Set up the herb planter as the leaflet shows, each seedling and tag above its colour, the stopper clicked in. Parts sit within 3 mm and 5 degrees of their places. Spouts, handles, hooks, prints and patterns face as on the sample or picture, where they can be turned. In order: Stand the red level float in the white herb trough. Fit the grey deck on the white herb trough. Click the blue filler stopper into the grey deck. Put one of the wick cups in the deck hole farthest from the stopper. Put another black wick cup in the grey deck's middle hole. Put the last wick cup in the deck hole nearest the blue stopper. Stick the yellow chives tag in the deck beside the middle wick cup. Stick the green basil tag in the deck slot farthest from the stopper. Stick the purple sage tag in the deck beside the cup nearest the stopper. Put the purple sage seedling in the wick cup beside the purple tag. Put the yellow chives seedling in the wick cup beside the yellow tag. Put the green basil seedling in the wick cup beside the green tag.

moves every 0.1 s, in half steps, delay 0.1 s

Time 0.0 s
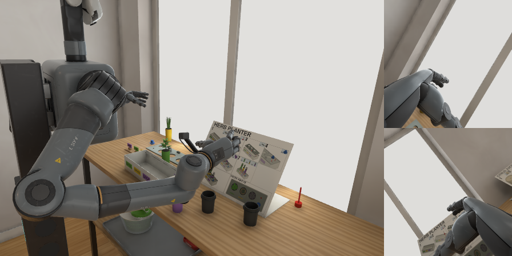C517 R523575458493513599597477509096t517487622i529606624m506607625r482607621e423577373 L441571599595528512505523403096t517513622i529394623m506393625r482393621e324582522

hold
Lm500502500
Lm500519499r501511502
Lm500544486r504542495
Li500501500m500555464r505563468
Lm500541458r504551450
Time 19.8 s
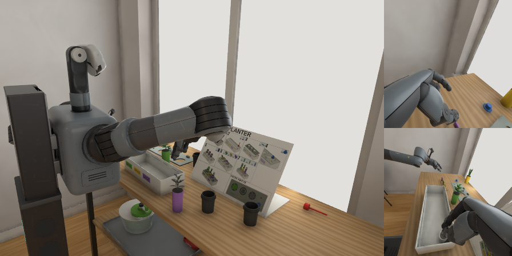C517 R486614516461591485481508598000t517538623i524549624m506544569r487541561e513543416 L399628633566567535551495414029t517485623i526423625m506456575r487460567e312599535

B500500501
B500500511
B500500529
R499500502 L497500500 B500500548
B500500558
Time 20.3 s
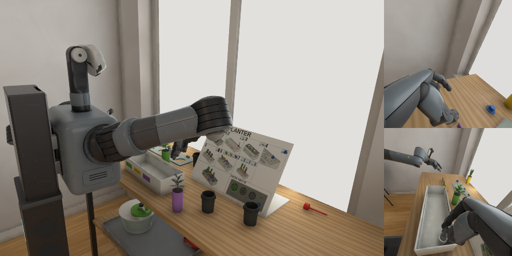C517 R483614520461591484476507597000t517538623i524549624m506544569r487541561e516543424 L390627632563567538555495417029t517485623i526423625m506456575r487460567e307599528

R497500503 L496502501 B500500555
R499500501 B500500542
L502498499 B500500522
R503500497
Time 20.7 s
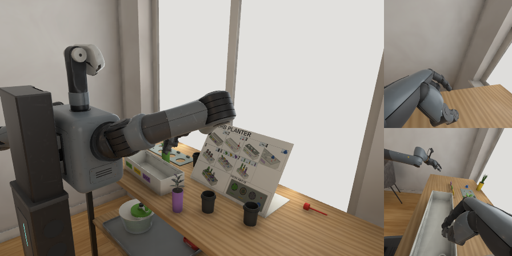C517 R473614532465591478462508592000t517538623i524549624m506544569r487541561e521543440 L365628630557567547567495426029t517485623i526423625m506456575r487460567e299599516

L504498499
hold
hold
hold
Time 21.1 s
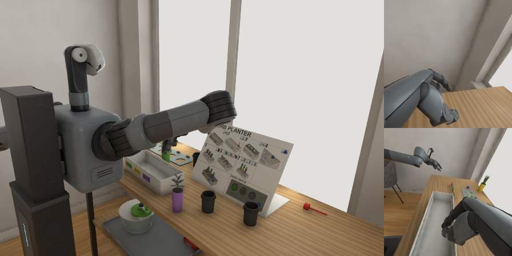C517 R474614532464591478462508592000t517538623i524549624m506544569r487541561e521543439 L365628629557567547567495426029t517485623i526423625m506456575r487460567e299599517

hold
R503498497
R514492486502506499500t500499500i500501500m500500501
R530486470502512499500t500490501i501513502m500500503r500500502
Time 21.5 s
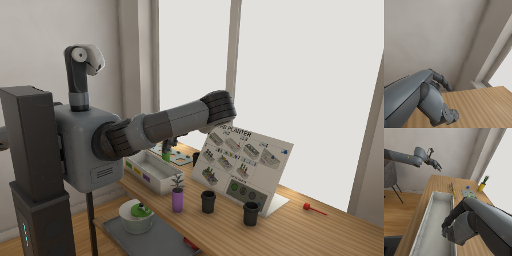C517 R475614532464591478463508593000t517538623i524549624m506544569r487541561e520543437 L366628630557567547567495426029t517485623i526423625m506456575r487460567e299599517

R548478448503516497500t500480501i502525501m500500505r500499505
R559472429503520497500t500479500i502526500m500500505
R566470419503524497500t500486500
R570472415503524497500
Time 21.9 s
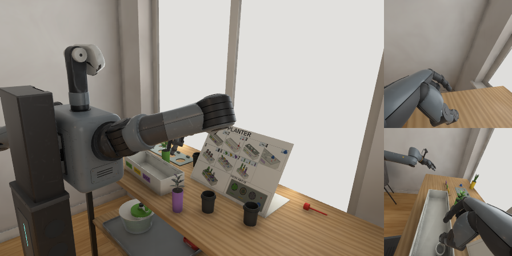C517 R485609520463592486476506597024t517518624i526574625m506544574r487540566e515544415 L365628630557567547567495426029t517485623i526423625m506456575r487460567e299599517

R571476417503522497500
R576478418503522497500
R578480422503524497500
R582480423503524497500
